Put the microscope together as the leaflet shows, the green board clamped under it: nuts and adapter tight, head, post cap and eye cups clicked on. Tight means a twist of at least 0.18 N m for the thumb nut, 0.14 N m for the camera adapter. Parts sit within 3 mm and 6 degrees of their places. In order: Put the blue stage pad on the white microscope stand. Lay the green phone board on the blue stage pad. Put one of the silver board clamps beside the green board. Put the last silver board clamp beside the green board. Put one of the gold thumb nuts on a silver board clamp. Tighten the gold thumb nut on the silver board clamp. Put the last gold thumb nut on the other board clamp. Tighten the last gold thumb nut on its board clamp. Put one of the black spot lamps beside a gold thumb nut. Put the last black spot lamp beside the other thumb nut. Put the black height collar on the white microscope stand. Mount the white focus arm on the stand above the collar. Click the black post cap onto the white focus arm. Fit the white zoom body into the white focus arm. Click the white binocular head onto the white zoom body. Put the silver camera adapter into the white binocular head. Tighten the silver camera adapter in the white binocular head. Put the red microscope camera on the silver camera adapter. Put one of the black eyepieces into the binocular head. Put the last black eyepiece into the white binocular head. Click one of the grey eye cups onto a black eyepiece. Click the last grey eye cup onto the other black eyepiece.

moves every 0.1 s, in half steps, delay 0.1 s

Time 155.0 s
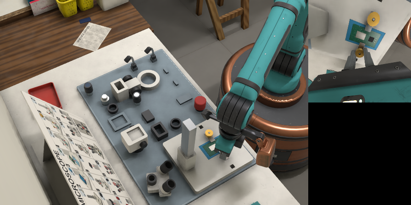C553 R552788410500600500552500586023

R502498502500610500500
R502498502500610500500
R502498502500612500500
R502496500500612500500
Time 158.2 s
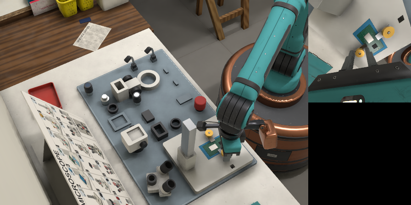C553 R552788410500600500490500599033

hold
hold
hold
R502496502500500500467
hold
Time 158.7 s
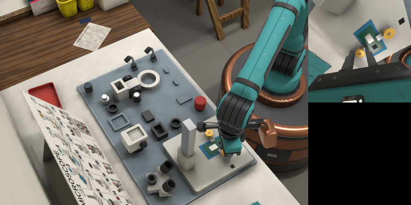C553 R552788410500600500488500599033

hold
hold
R500496502500514500500
R500496502500540500500
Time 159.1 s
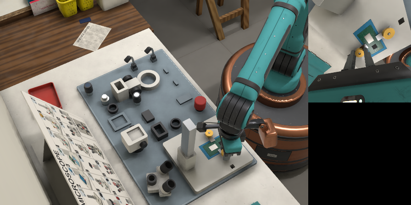C553 R552788410500600500488500599024

R500496502500568500500
R500496502500590500500
R500496502500604500500
R500496502500610500500
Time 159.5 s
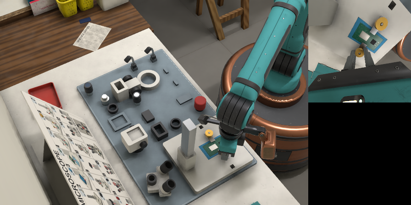C553 R552788410500600500529500596024

R502496502500610500500
R502496502500610500500
R502496502500610500500
R502496502500610500500
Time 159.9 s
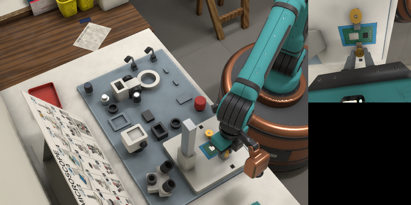C553 R552788410500600500583500556024

R502496502500610500500
R502496504500610500500
R502496504500600500500
R502496504500582500500
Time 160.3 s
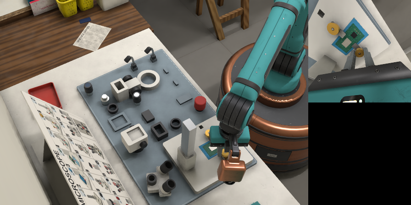C553 R552788410500600500600500492024

R502496504500556500500
hold
hold
hold
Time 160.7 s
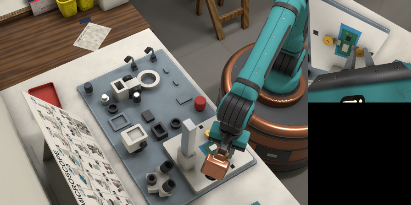C553 R552788410500600500592500461024

hold
R502496502500500500514
R502496502500500500508
hold
hold
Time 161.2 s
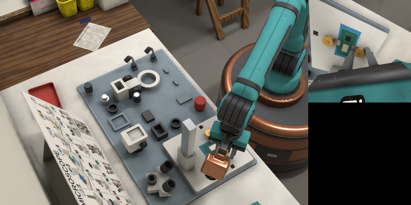C553 R552788410500600500592500461032

R501498504500484500500
R501498504500460500500
R500498502500432500500
R500496502500410500500
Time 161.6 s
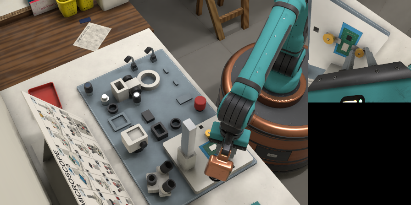C553 R552788410500600500597500474032

R498496502500396500500
R500496502500390500500
R500498502500390500500
R500498502500390500500
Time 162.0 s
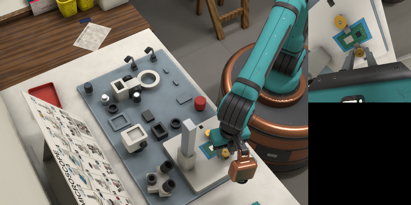C553 R552788410500600500594500535032

R501498504500390500500
R501496504500390498500
R500498502500390498500
R500498502500390500500
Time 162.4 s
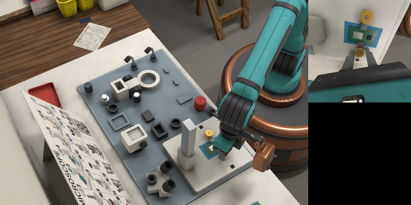C553 R552788410500600500551500586032

R500498502500400500500
R502496502500418500500
R500496502500444500500
hold
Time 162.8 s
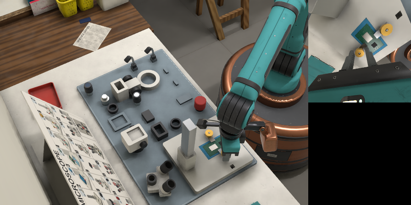C553 R552788410500600500495500600032

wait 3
R500498502500500500467
hold
hold
R502496502
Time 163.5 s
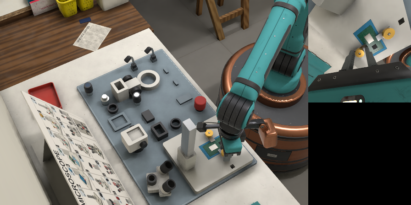C553 R552788410500600500488500599032

hold
hold
R502496502500514500500
R501496504500540500500
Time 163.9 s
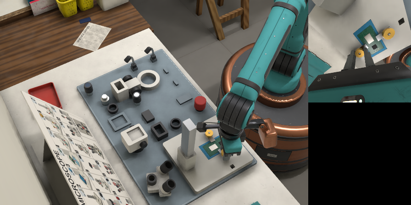C553 R552788410500600500488500599024

R501496504500568500500
R501496504500592500500
R501496504500604500500
R501496504500610500500
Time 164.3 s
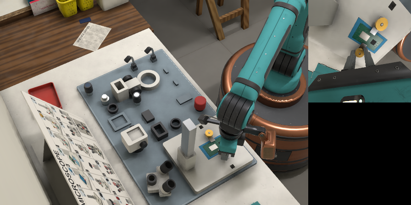C553 R552788410500600500529500596024

R501494504500610500500
R501494504500610500500
R501494504500610500500
R501496504500612500500
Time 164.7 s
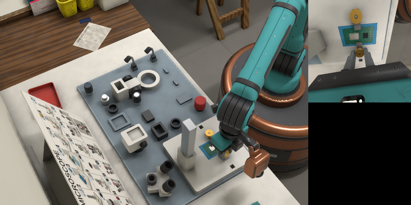C553 R552788410500600500582500557024

R501496504500612500500
R501496504500612500500
R501496504500600500500
R501494504500582500500
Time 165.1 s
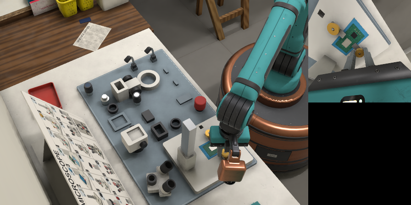C553 R552788410500600500600500493024

R501494504500556500500
R501494504500530500500
hold
hold
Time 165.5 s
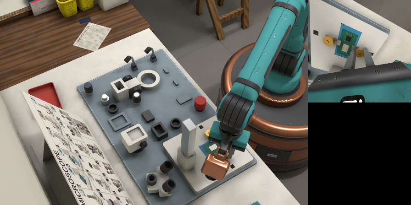C553 R552788410500600500592500461024

hold
R501494504500500500514
R501494504500500500508
hold
hold
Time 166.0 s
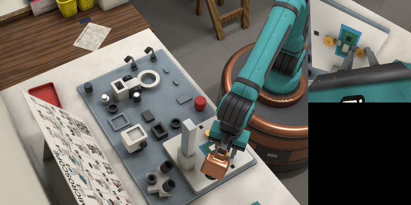C553 R552788410500600500592500461037

R502498502500486500500
R502498502500460500500
R502498502500432500500
R500498502500408500500
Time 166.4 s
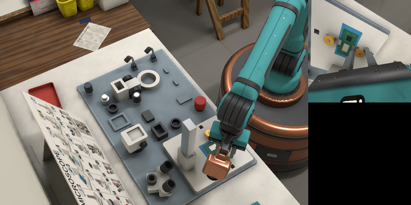C553 R552788410500600500595500469032

R500498502500396500500
R500498502500390500500
R500498502500390500500
R500496500500390500500
